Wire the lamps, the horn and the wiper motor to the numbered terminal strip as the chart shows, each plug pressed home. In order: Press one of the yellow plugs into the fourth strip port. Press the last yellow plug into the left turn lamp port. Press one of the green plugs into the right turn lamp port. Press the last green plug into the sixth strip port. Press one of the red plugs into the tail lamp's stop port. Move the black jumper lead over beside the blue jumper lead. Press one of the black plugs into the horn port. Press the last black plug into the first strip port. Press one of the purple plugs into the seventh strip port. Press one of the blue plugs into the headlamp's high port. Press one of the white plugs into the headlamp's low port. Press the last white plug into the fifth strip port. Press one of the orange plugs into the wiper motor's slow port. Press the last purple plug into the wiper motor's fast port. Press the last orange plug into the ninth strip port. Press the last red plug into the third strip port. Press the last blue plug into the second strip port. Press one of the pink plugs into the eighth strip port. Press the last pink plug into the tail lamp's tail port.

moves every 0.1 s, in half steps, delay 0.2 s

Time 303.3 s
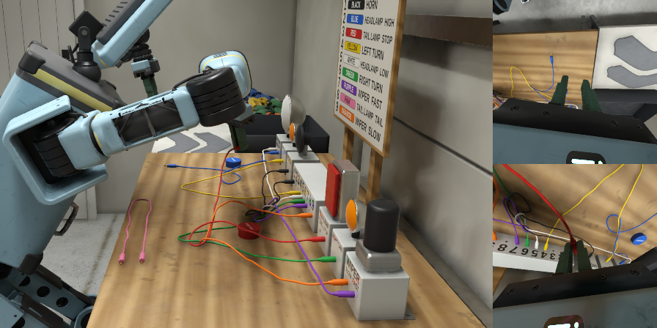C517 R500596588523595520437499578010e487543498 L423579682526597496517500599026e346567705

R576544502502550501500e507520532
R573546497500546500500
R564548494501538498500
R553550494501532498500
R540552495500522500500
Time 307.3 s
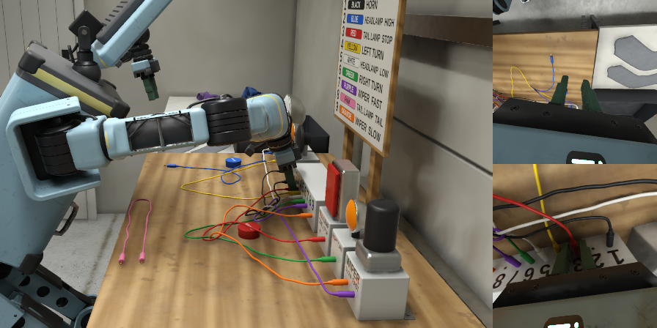C517 R535624587531595504491499600019e491559513 L423579682526597496517500599026e346566705

R498492499498500499500 L501504496500510500500
R496482499 L505508493500520500500
R493466495498498499500e496476494 L509516488501536498500
R491450488500496500507e495466485 L511522483501552498500
R484434475500494500500e493460468 L513526477499566497500
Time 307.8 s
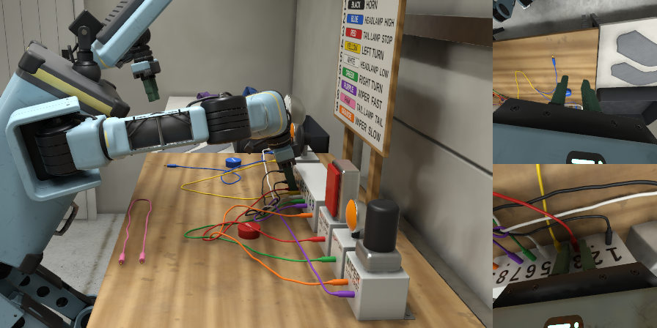C517 R534621587531595503491500600019e491558513 L423580681525597493528500596026e346567705

R478424462499492502500 L515530476499574497500
R472414447499486502500 L516532474499578497500
R468412435499482502500 L516532474499580497500
R465414427499482502500e478464415 L516532474499580497500
R462420422499482502500e473468416 L516530474498580499500
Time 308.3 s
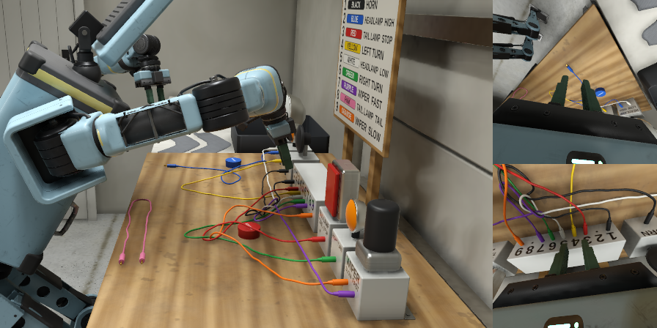C517 R529601577530595505481500598026e489548502 L427588674516596477581500559026e349567705

R460428417499480502500e469478410 L515528476498580499500
R458438412499478502500e465488408 L516524474498580499500
R455456407499476504500e468510407 L516516474499580497500
R453470402499474504500e469532405 L513512475498580499500
R451486395497474503500e460540400 L515506476498580499500
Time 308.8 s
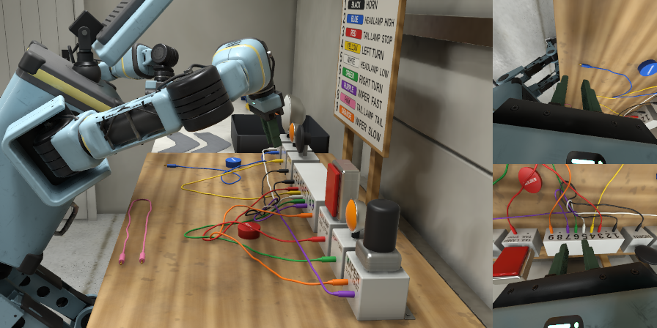C517 R518582555528595511463500593026e481541478 L431596667496595470599500487026e361565707

R450496392497474503500e448538402 L515502476500580500500
R448500392499474502500e439540405 L515504476500580500500
R448500392499472502500e437552411 L515512476499580502500
R448502392497472503500e435556421 L515528476499580502500
R449502394497474503500 L515544476499578502500
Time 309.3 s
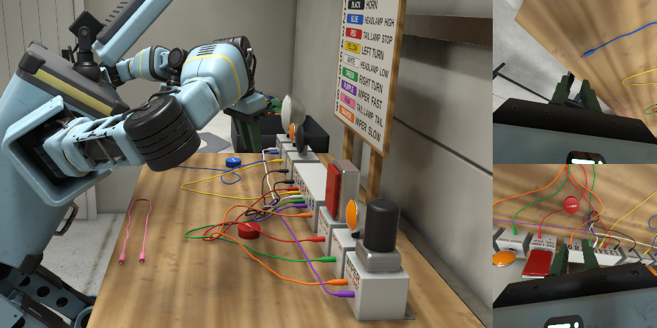C517 R504579527523596516442500581026e469550451 L435597661475595480563500423026e379562706

R454502404497476503500 L514558480499570502500e552508485
R461502420497480501500 L511562483500558500500e542502485
R473500441497486501500 L509552488500544500500e529508491
R482500462499490502500 L505536493500528500500e519510494
R492500482 L503520497
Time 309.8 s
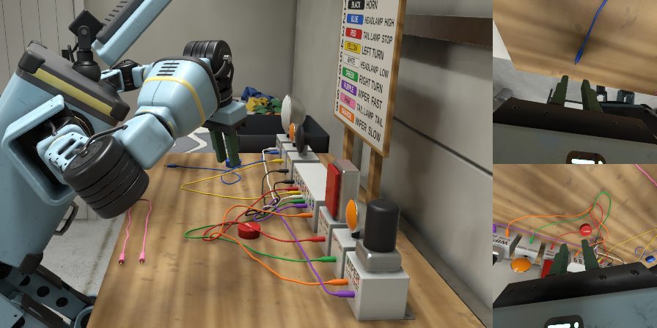C517 R492579502518597519425500567026e451563434 L439611655466594499504500400026e394563702

hold
L500500500500500500500
L500500500
L500502500
L502512501
L501526503
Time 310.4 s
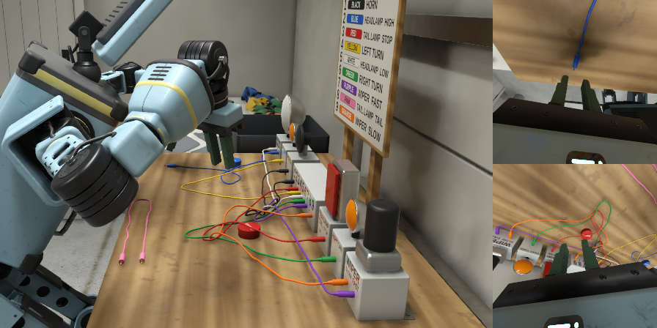C517 R491579498516597520423500564026e447566431 L440614655466594502495500400026e397565701

L503542503500498500500
L503550503
L504548501500498500500
L502540501
L500530500
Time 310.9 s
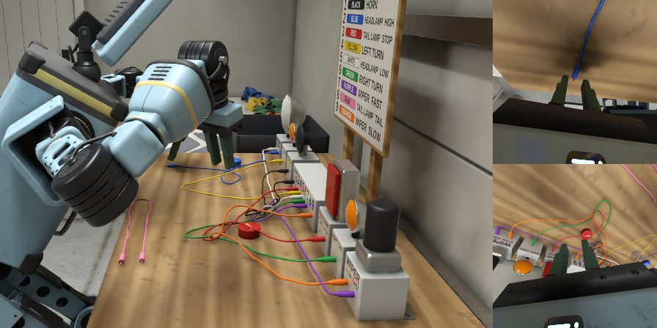C517 R491579498516597520423500564026e447566431 L440624655465594501496500400026e397568701

L500520500
Le500498500
hold
hold
hold
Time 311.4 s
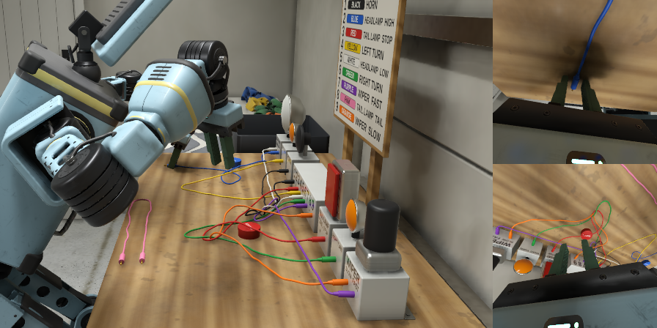C517 R491579498516597520423500564026e447566431 L440629655466594501497500400026e398571701

L500502500498500499474
hold
hold
hold
hold
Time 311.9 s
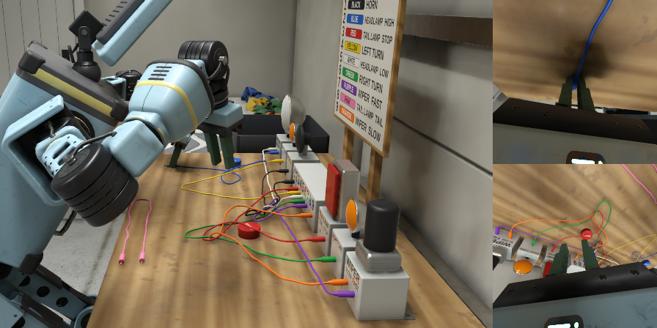C517 R491579498516597520423500564026e447566431 L440629655466594501497500400010e397571701

hold
L500494500
L501482498500498500500
L507460494502492501500
L516442487500482500500
L530422477500468500500e521464489
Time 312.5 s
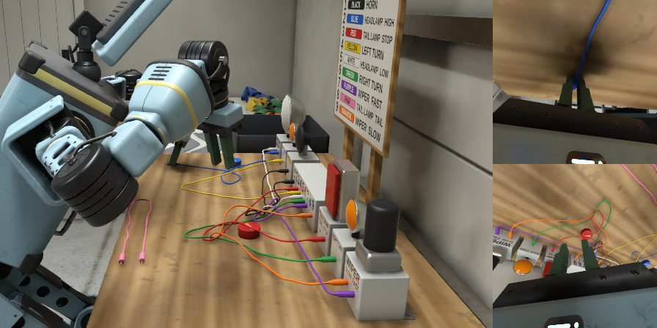C517 R491579498516597520423500564026e447566431 L441627655466594501498500400010e397570701

L543410469499454502500e531458484
L554408458499442502500e534458478
L562416452500432500500e537456473
L568436448500424500500e535468474
L571456445500422500500e533472474
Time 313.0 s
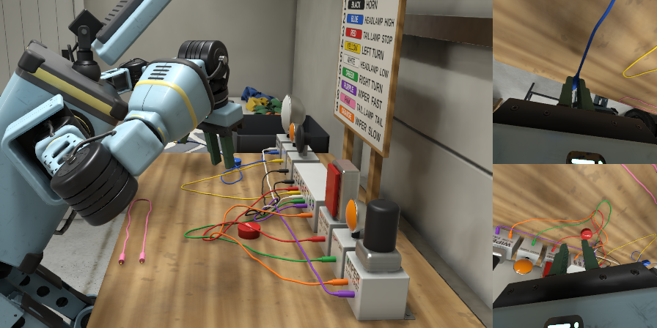C517 R491579498516597520423500564026e447566431 L451605647468594487538500407010e404561697

L574476444499420502500e530478475
L574490444500418500500e530488477
L576500445500416500500e528488476
L575502447500418500500e523484477
L575500447501418498500e530482471
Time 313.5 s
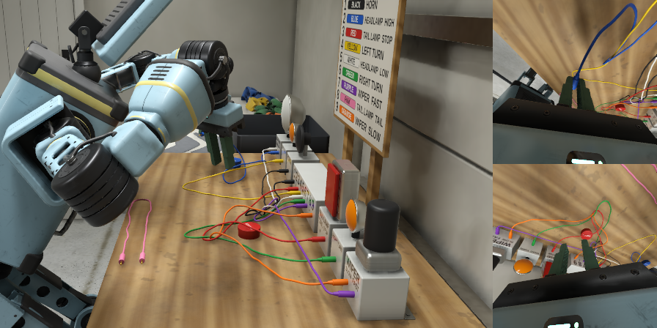C517 R491579498516597520423500564026e447566431 L471596632485594469591501458010e413554690

L576500445501418498500e529480468
L576502445500418500500e532474460
L576502445500418500500e534470453
L575500447501418498500e537470445
L573502446501418498500e539468435
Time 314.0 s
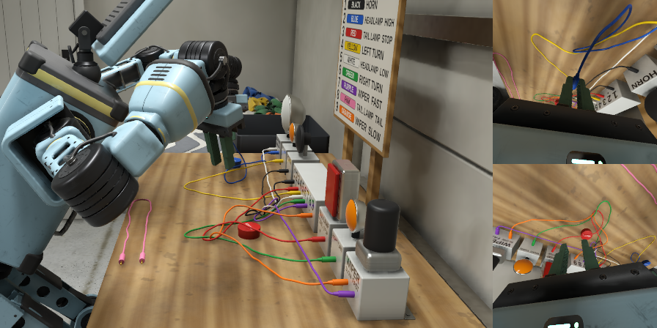C517 R491579498516597520423500564026e447566431 L491596617510594468594501533010e422549681

L573504446500418500500e542466422
L575508447500418500500e544470408
L574522448500420500500e545484399
L572538448501420498500
L563554455503430499500
